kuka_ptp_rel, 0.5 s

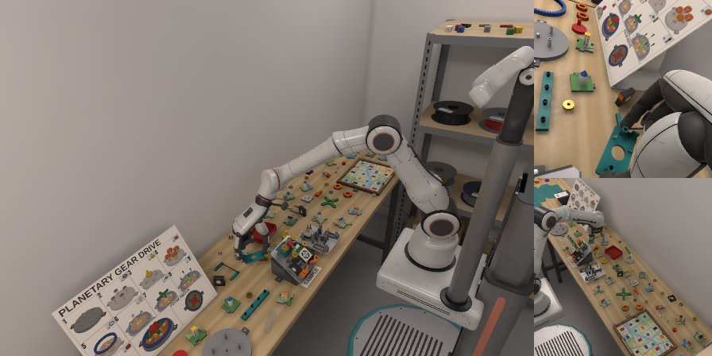R joints -22 29 96 36 47 -80, 594 359 80, -17 9 -98, 51 86 -1, 44, tips 21 22 177, 21 111 178, 9 64 90, -14 60 80, -31 59 72. Torso joints 504. Base. Camera -60 1024 1004, 54 -65 -54, -80 -60 -8

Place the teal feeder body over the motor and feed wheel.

PTP_REL {A1 0.32, A2 -7.99, A3 7.95, A4 -10.07, A5 -19.54, A6 41.94}
GRIP(28.5)
